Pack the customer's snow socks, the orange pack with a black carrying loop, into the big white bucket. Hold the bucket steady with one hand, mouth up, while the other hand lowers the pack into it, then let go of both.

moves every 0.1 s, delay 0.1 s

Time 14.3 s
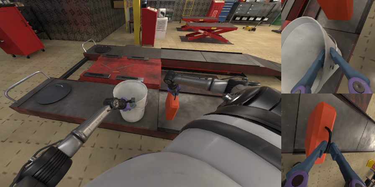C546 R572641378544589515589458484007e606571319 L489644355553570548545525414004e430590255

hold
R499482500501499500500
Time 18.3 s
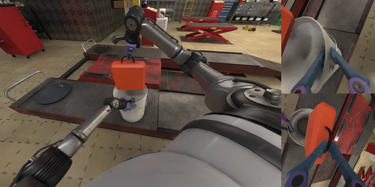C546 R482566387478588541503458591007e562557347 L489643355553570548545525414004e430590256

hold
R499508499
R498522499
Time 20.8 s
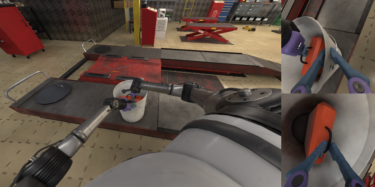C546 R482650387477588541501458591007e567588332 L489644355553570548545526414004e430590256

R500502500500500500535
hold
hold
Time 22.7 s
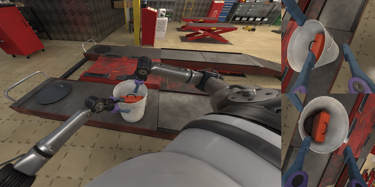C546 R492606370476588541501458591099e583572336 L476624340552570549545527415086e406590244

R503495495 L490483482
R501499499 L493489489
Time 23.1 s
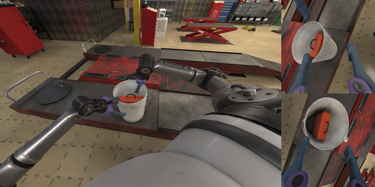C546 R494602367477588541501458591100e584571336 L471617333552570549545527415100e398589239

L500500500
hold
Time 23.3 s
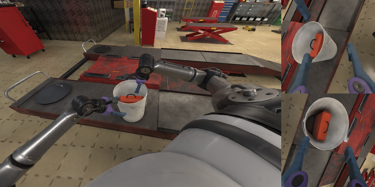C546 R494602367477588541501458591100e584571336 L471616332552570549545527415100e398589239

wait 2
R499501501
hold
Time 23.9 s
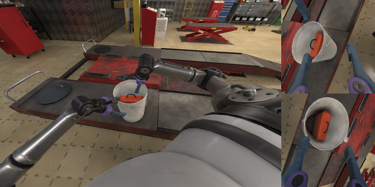C546 R494603367477588541501458591100e584571336 L471616332552570549545527415100e398589239

hold
hold
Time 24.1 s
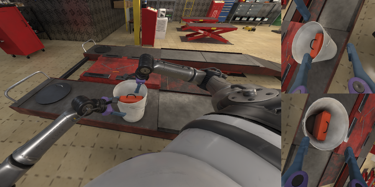C546 R494603367477588541501458591100e584571336 L471616332552570549545527415100e398589239

hold
hold
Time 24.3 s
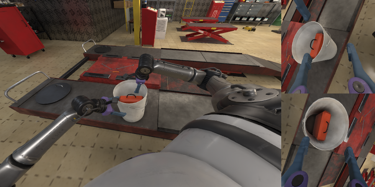C546 R494603367477588541501458591100e584571336 L471616332552570549545527415100e398589239

hold
hold
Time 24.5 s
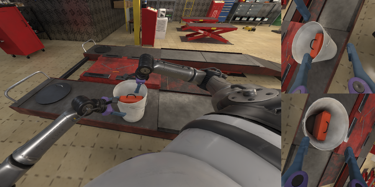C546 R494603367477588541501458591100e584571336 L471616332552570549545527415100e398589239

done
